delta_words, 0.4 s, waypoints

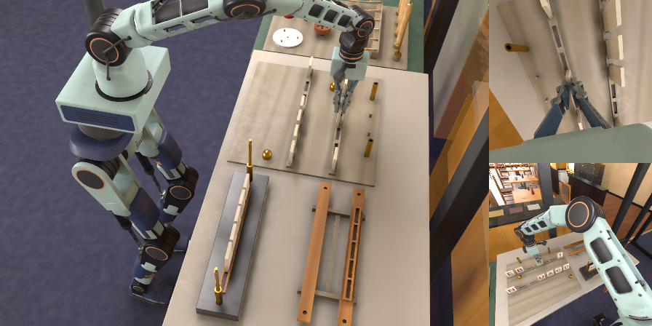R 282 1058 1078, -1 100 -5, -98 0 22, 7. Base. Camera 1145, 0 77 63, 100 0 0

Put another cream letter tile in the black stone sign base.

R left 83 up 18 near 142 tipaway 1 tipright 2 close 7 B500500500
